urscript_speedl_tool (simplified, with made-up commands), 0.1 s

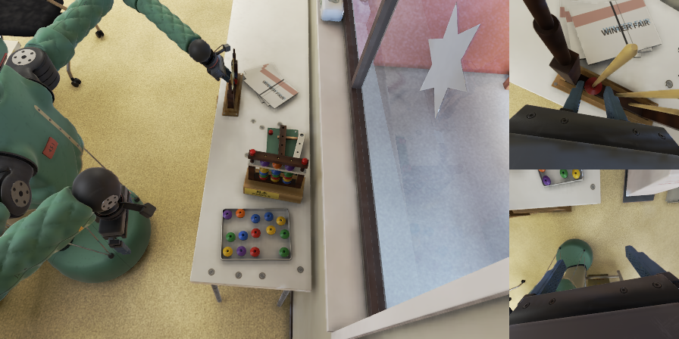R -292 836 307, 0 100 0, 10 0 -100, 110. L -74 1162 1123, 56 82 10, 18 0 -98, 38. Base. Camera 1221, 2 87 49, 100 -3 0

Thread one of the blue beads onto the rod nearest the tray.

right: speedl(in_tool([-0.004, -0.002, -0.002, 0.00, 0.00, 0.00]), a=5)
right: rq_move(0)
left: speedl(in_tool([-0.083, 0.055, -0.107, 0.00, 0.00, 0.00]), a=5)
left: rq_move(168)
set_base([0.000, 0.000, 0.00])
